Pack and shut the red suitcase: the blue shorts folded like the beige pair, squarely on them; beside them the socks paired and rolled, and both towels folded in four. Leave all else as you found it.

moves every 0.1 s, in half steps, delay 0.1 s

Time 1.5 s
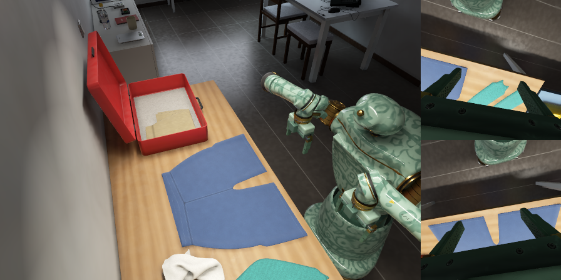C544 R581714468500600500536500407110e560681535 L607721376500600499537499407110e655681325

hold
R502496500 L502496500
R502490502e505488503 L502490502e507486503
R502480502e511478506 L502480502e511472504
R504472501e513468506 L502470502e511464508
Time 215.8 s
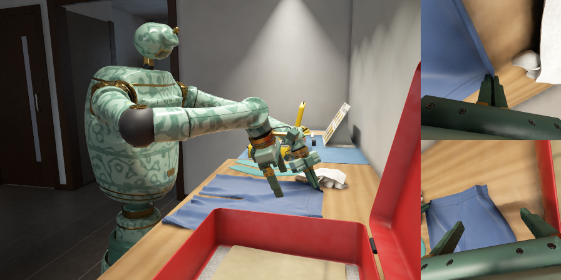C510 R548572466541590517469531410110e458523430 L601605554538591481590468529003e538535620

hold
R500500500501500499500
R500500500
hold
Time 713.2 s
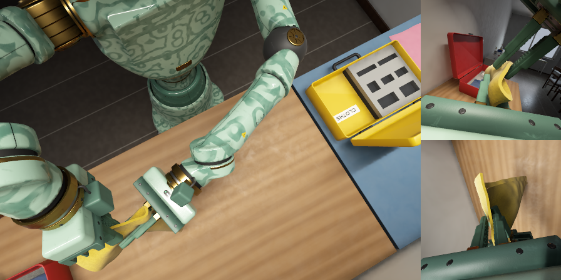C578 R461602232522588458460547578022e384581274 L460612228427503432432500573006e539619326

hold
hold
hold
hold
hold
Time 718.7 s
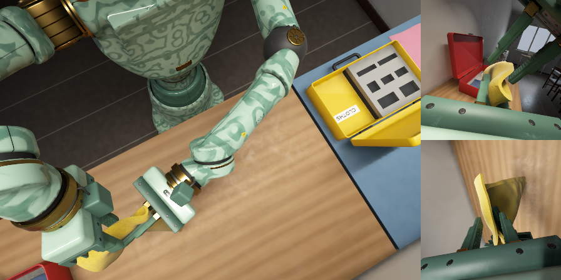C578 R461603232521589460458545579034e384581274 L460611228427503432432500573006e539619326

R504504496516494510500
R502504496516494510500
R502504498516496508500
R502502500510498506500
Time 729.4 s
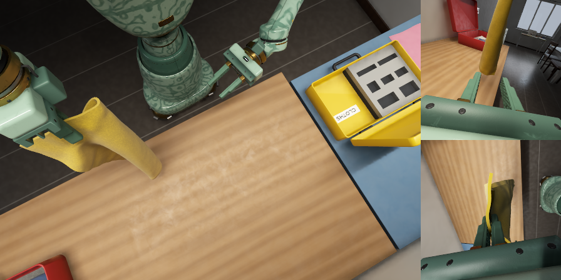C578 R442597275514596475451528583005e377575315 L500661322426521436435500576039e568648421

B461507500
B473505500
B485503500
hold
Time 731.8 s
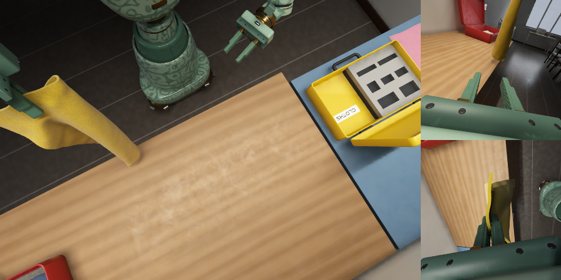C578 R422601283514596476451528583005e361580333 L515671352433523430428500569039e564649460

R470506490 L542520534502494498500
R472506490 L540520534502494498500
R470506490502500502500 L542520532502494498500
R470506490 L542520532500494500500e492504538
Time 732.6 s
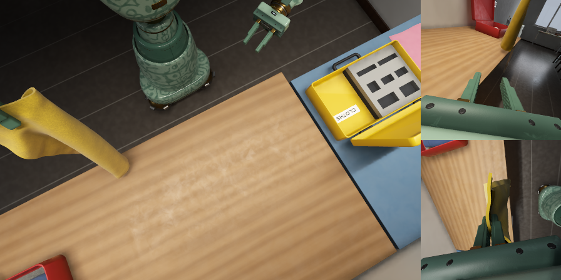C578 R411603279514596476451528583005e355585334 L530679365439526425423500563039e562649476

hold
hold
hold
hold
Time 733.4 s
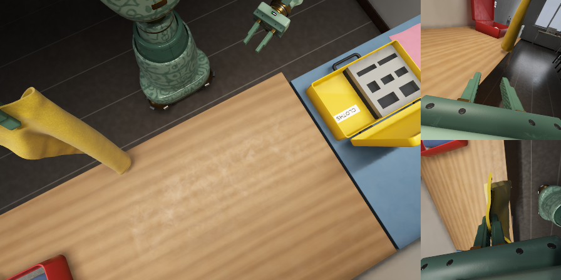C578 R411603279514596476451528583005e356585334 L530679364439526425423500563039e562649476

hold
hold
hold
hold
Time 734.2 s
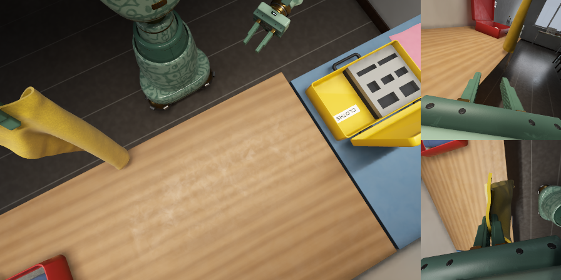C578 R411603279514596476451528583005e356585334 L530679364439526425423500563039e562649476

hold
hold
hold
hold
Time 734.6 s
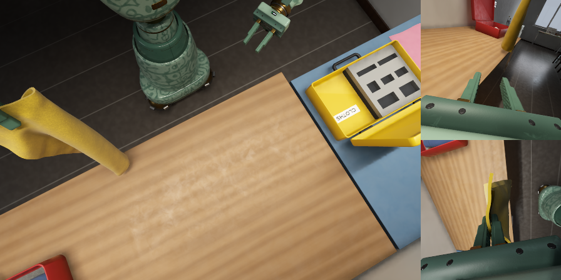C578 R411603279514596476451528583005e356585334 L530679364439526425423500563039e562649476

hold
hold
hold
hold
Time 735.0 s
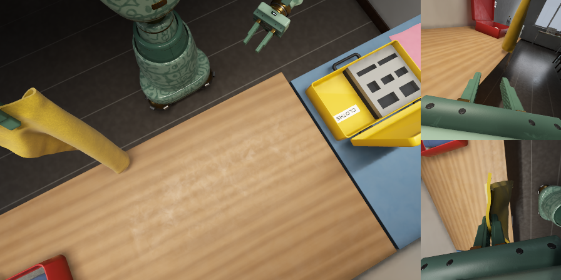C578 R411603279514596476451528583005e356585334 L530679364439526425423500563039e562649476

hold
hold
hold
hold
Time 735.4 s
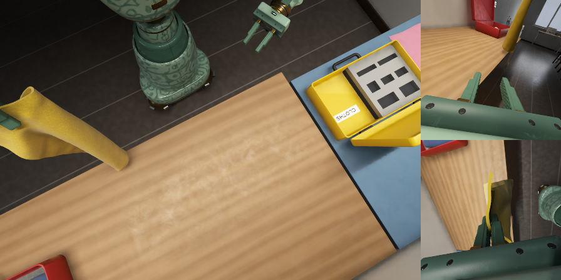C578 R411603279514596476451528583005e356585334 L530679364439526425423500563039e562649476

hold
hold
hold
hold
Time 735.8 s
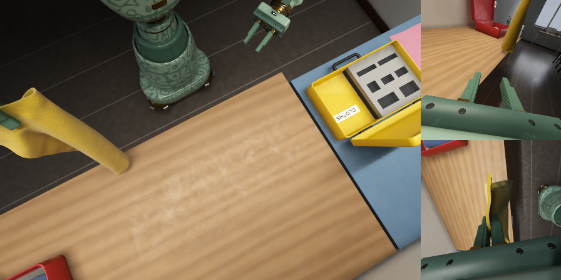C578 R411603279514596476451528583005e356585334 L530679364439526425423500563039e562649476

hold
hold
hold
hold
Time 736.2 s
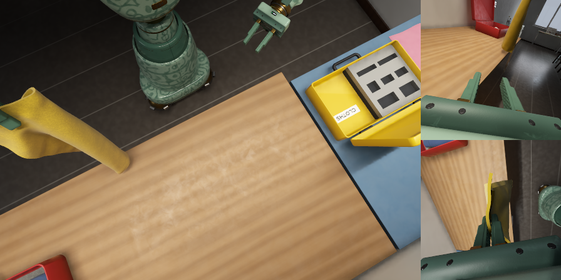C578 R411603279514596476451528583005e356585334 L530679364439526425423500563039e562649476

hold
hold
R502506502
R504512502
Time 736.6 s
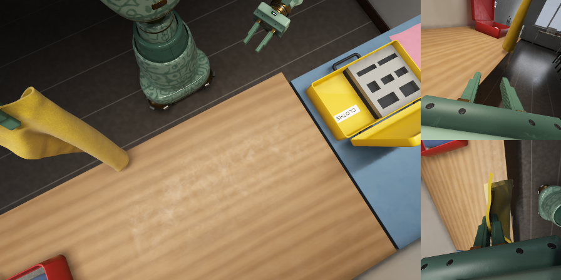C578 R411603279514596476451528583005e356585334 L530679364439526425423500563039e562649476

R506514502
R506512502500502500500
R506512502
R508512504500502500500
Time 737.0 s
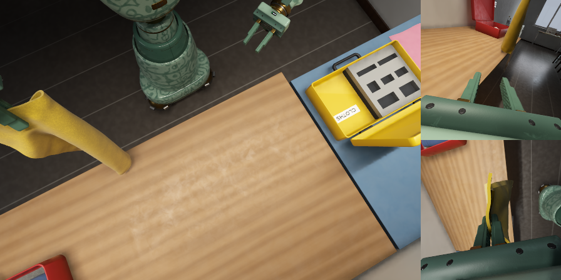C578 R413606279514596476452528583005e355586334 L530679364439526425423500563039e562649476

R514512508500506500500
R520510512500510500500
R524510514500510500500
R526510514500510500500
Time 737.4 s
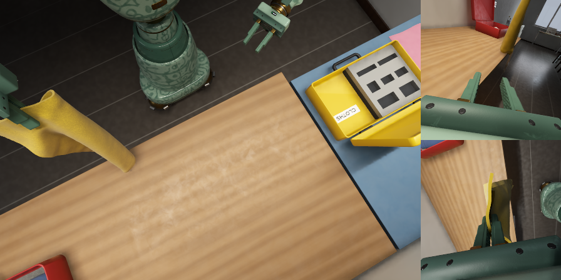C578 R416609281512596475456528586005e356586333 L530679364439526425423500563039e562649476

R526510512500512500500
R526508512500512498500
R524508514500512498500
R524510514500510500500
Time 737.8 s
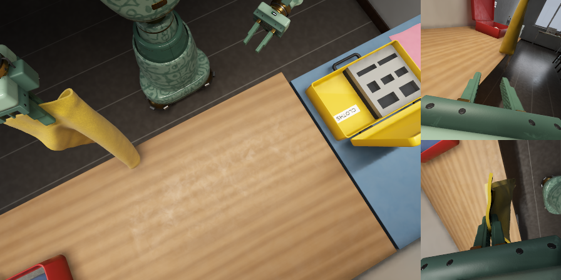C578 R422611284511596475464528589005e358585333 L530679364439526425423500563039e562649476

R526510514500510500500
R526510514500512500500
R528514514500516500500
R530520516500518500500
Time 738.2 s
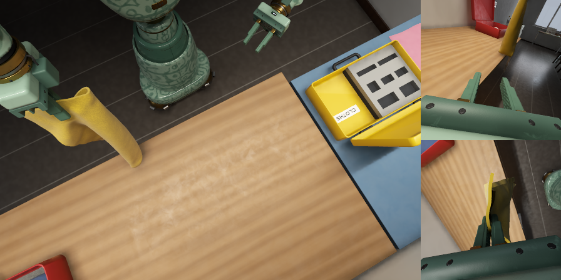C578 R428614287508596474471527592005e361584332 L530679364439526425423500563039e562649476

R532522516500520500500
R534522516498520498500
R532522518498520498500
R532524518500520500500
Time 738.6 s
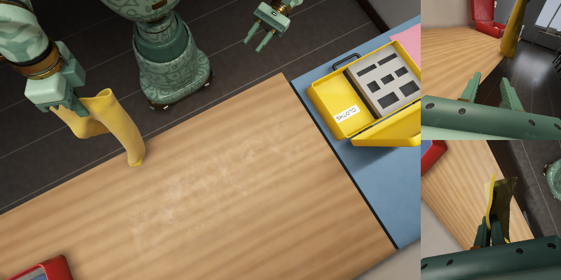C578 R435619290504596473485528595005e366582331 L530679364439526425423500563039e562649476

R532522516500520500500e530484498
R534522516500520500500
R534522518500520500500
R530522518500518500500
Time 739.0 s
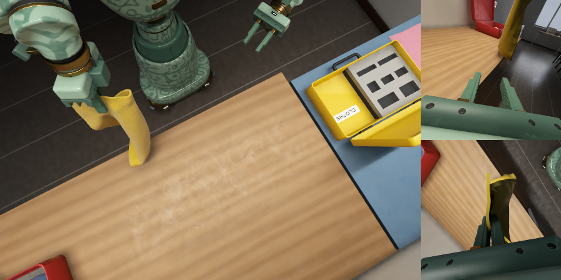C578 R442624293500596472499528596005e372580330 L530679364439526425423500563039e562649476

R518512510500510498500
R504502504500504498500
hold
hold
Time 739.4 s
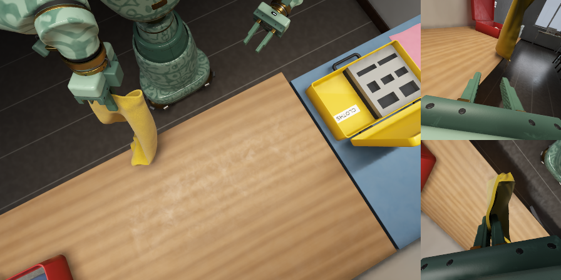C578 R445627295499596473506527596005e377579329 L530679364439526425423500563039e562649476

hold
hold
hold
hold
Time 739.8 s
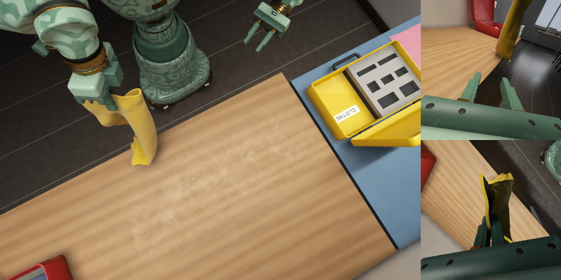C578 R445627295499596473505527596005e376579329 L530679364439526425423500563039e562649476

hold
hold
R500500500
hold
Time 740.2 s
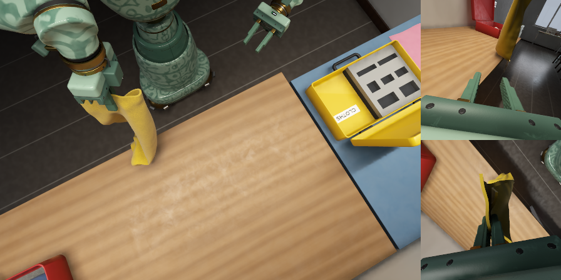C578 R445627295499596473505527596005e376579329 L530679364439526425423500563039e562649476

hold
R500498502
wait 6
R514500506498508500500
R528504512498514500500
R534504516500516500500
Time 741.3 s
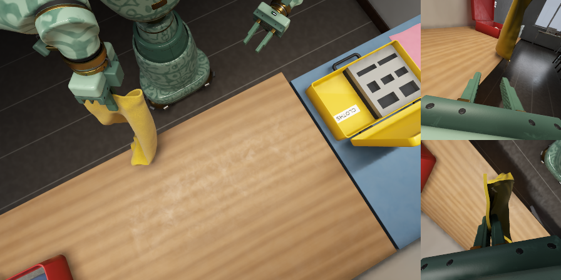C578 R446627296498596472507528596005e378578329 L530679364439526425423500563039e562649476

R534504516500518500500
R532504516500518500500
R532504516500516500500
R532504516500516498500
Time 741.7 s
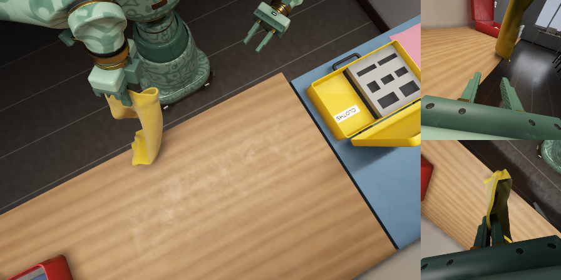C578 R454628299494596473519528594005e387575330 L530679364439526425423500563039e562649476

R532504516498516498500
R532504516498516500500
R534504516500516500500
R534504516500516500500
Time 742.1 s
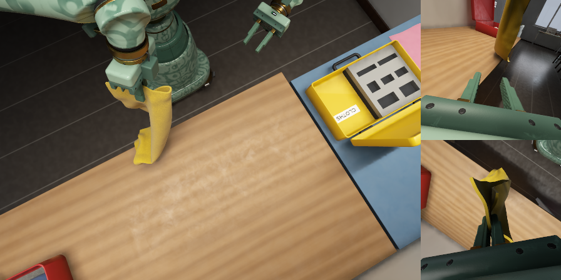C578 R461629302491596474530528591005e395573331 L530679364439526425423500563039e562649476

R530504514500516500500
R518502510500510498500
hold
hold
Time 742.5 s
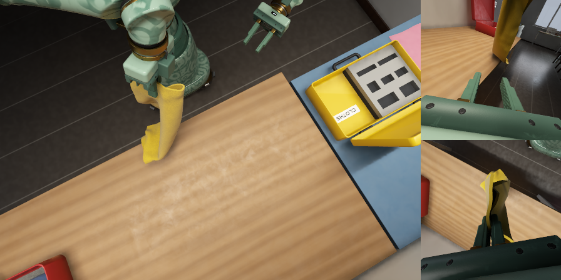C578 R467631305488596475539528588005e403572333 L531679364439526425423500563039e562649476

hold
hold
hold
hold
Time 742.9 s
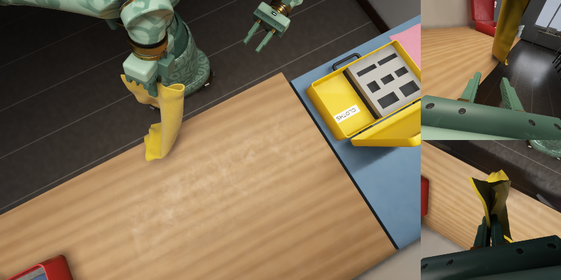C578 R467631305489596475539527588005e402572333 L530679364439526425423500563039e562649476

hold
hold
hold
hold
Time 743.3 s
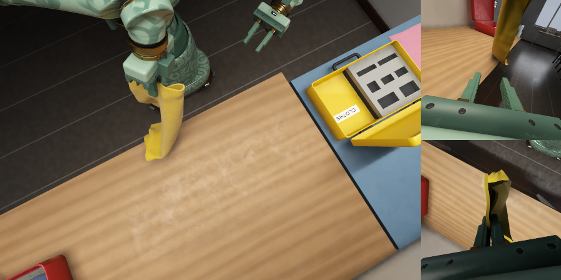C578 R467631305489596475539527588005e402572333 L530679364439526425423500563039e562649476

R500500500500502500500
hold
hold
R498498502
hold
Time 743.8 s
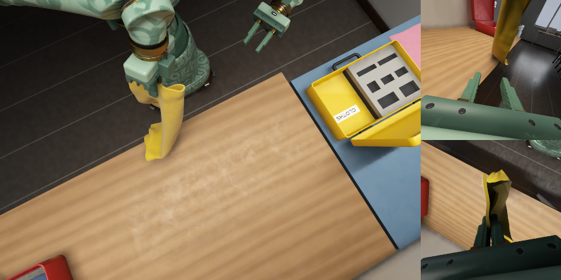C578 R467631305489596475540527588005e403573333 L530679364439526425423500563039e562649476

hold
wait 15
R502500502
R512510506500506500500
R524522510500512500500
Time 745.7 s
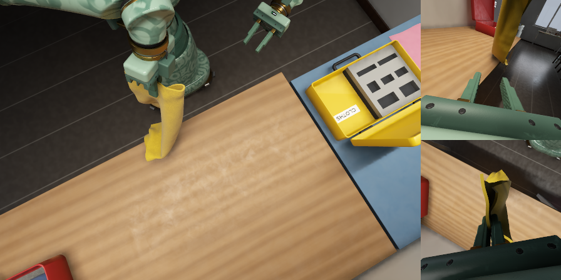C578 R468631305489596475540527587005e403572333 L530679364439526425423500563039e562649476

R528526510500514500500
R530526510500514498500
R528526512500514498500
R528528512500514498500
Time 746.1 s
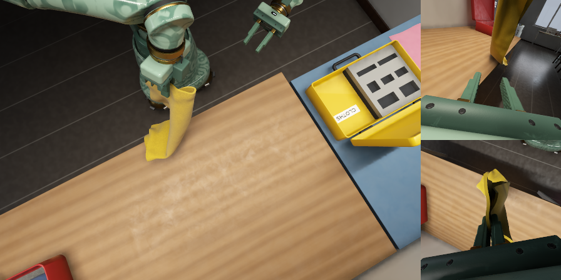C578 R474637308486596477549527583005e410574334 L530679364439526425423500563039e562649476

R530526512500514498500
R530526512500514498500
R530526512500514498500e532530496
R528526512500514498500
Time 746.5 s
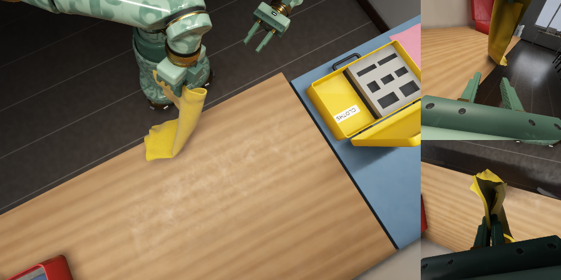C578 R480643310485597479557526578005e418577335 L530679364439526425423500563039e562649476

R528526510500514498500
R530526512500514498500
R530528512500514500500e536528506
R528526512500514500500e532532504
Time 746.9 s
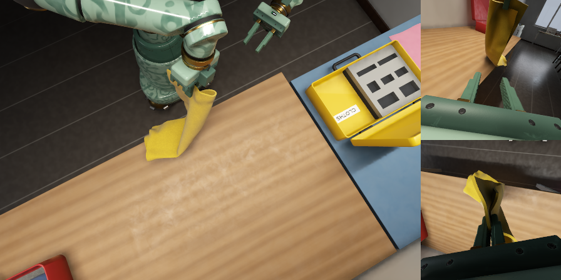C578 R487649313483597482565525572005e425583335 L530679364439526425423500563039e562649476

R526528510502512498500e526532502
R524530510500510496500
R524530510500510496500
R524530512500510498500
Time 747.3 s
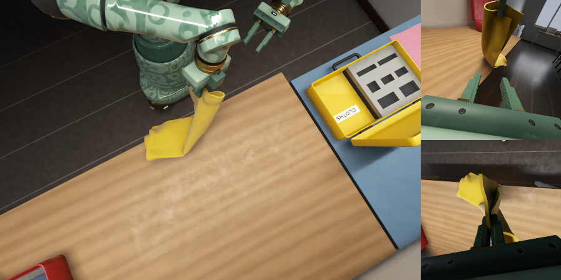C578 R493656315483597484571524566005e431590336 L530679364439526425423500563039e562649476

R524530510502510498500
R524530510502510496500
R524530510500510496500e520536504
R524530512500510498500
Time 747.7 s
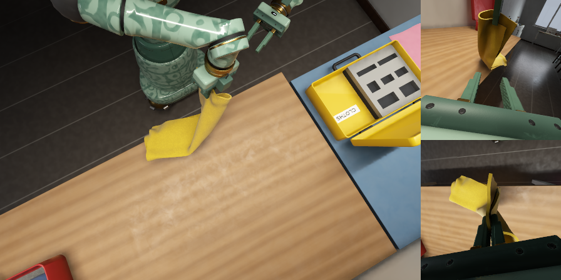C578 R498662317483598487577521561005e437595338 L530679364439526425423500563039e562649476

R524532512500510498500
R524530510500508498500
R524530510500508496500
R524530510500510496500e520540512
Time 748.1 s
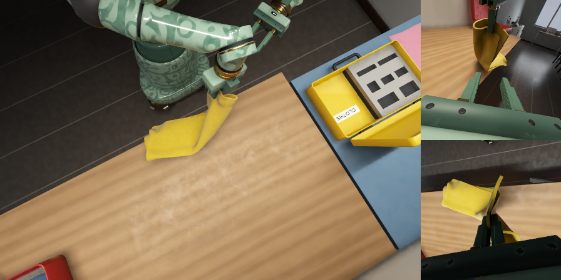C578 R503669319483598489581520556005e442602341 L530679364439526425423500563039e562649476

R524530510500510496500
R524530510502510498500
R524530512502510498500
R522528512500508498500
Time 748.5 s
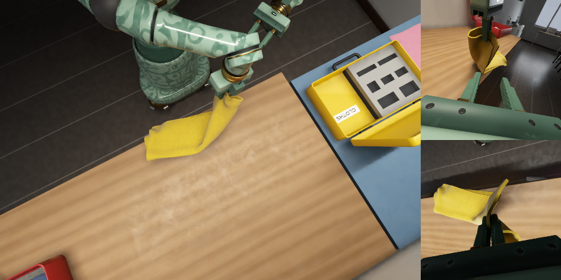C578 R508676321484598491585518550005e447611345 L530679364439526425423500563039e562649476

R514516506
R506504502500502498500
hold
hold
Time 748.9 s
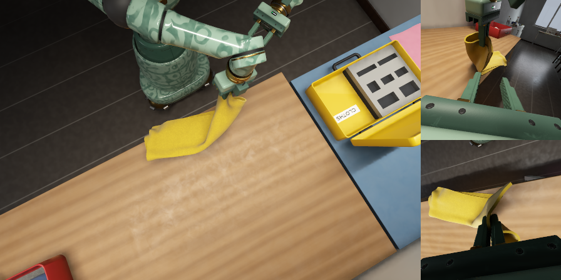C578 R511679322484598492586518547005e451615350 L530679364439526425423500563039e562649476

hold
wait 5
R494500514
R490502528
R486502534
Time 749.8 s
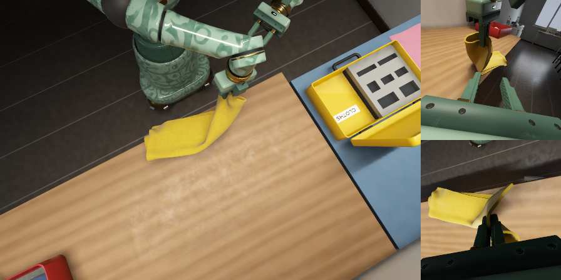C578 R511679323485598492586517547005e450614348 L531679364439526425423500563039e562649476

R486500534
R486500534
R488500534
R488502534
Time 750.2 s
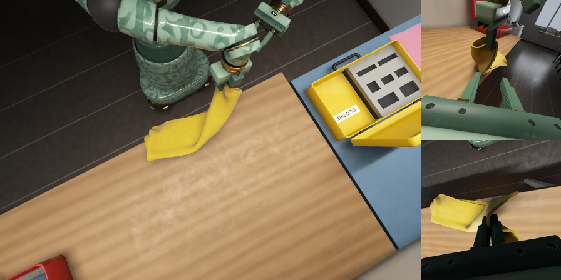C578 R508680331485598492586517547005e446610344 L530679364439525425423500563039e562649476

R486502534
R488500534
R488500532
R492500520
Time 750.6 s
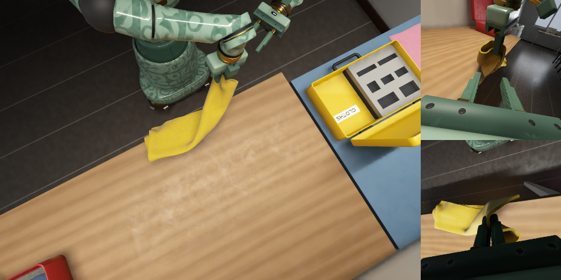C578 R505680338485598492586517547005e444608342 L530679364439525425423500563039e562649476

hold
hold
hold
hold
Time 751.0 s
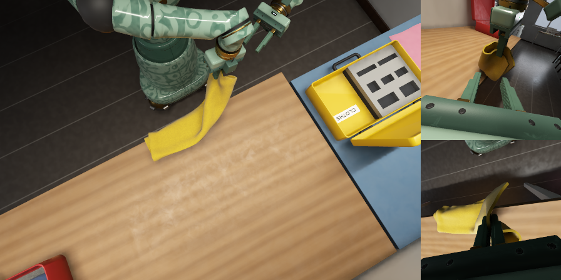C578 R504681340485598492586517547005e443607341 L530679364439526425423500563039e562649476

hold
hold
hold
hold
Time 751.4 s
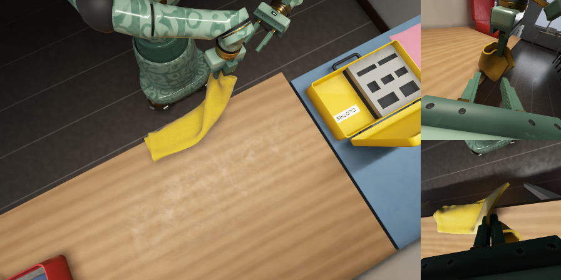C578 R504681340485598492586517547005e443607341 L530679364439526425423500563039e562649476

hold
hold
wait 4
R488490486502500496500
R476482470504500492500
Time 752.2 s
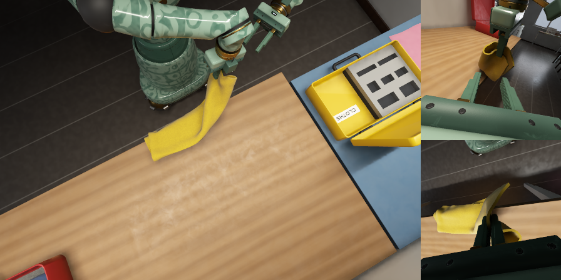C578 R504681340485598492586517547005e443607341 L530679364439526425423500563039e562649476

R470478460506502488500
R470480460506502488500
R472480462506500490500
R474480462506500490500
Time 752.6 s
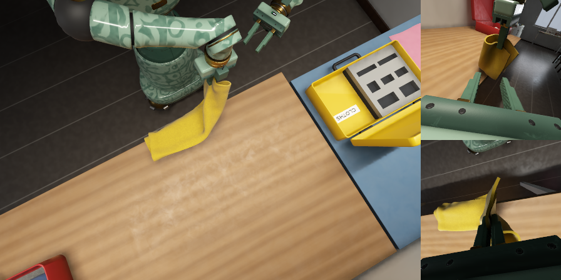C578 R499677332492600495587509548005e433604334 L530679364439526425423500563039e562649476

R472480462506500490500
R470480464506500490500
R468490466506502488500
R464502470506502488500
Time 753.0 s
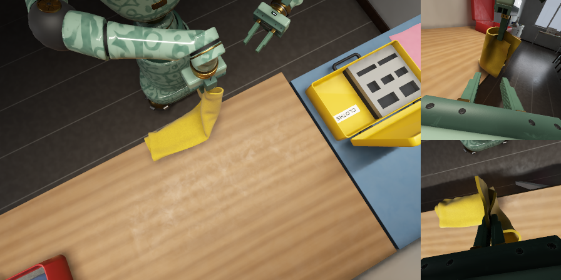C578 R493672324499600500588501548005e423603328 L530679364439526425423500563039e562649476

R462506474508500488500
R462506474508500488500
R462506472508500488500
R462506474508500488500
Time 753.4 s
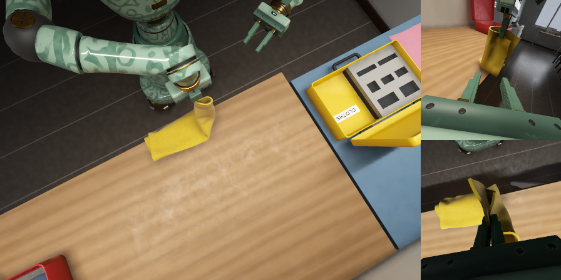C578 R486673318508600504588491547005e410606323 L530679364439526425423500563039e562649476

R462508474508500486500
R464506474506500486500
R462506474506500488500
R462506474508500488500
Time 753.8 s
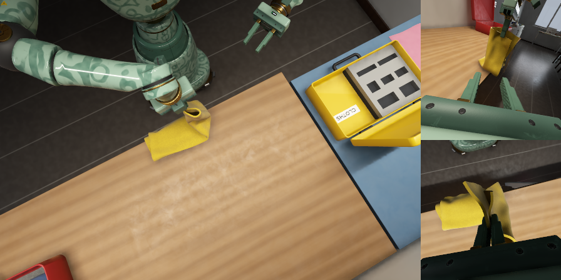C578 R478675311518598510586480547005e398610320 L530679364439526425423500563039e562649476

R466514478508500488500
R470524482506500488500
R472528486506500488500
R472526486506500488500
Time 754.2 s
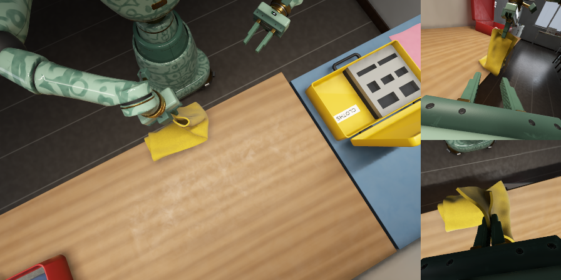C578 R470678306526596514584471546005e388615320 L530679364439526425423500563039e562649476

R472526486506500488500
R472526486506500490500
R472528486506500490500
R472526484506500488500
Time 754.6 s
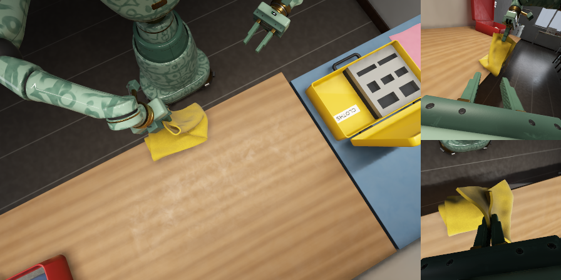C578 R464684303533593519581462545005e381621321 L530679364439526425423500563039e562649476

R472526484506502488500
R474526486506502488500
R478524490504500490500
R484522494504500492500
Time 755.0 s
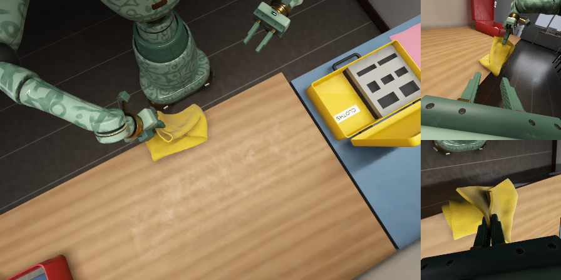C578 R458690299540589522578454542005e375626322 L530679364439526425423500563039e562649476

R488522494504500494500
R486522494504500494500
R486522494502500494500
R488522494502500494500
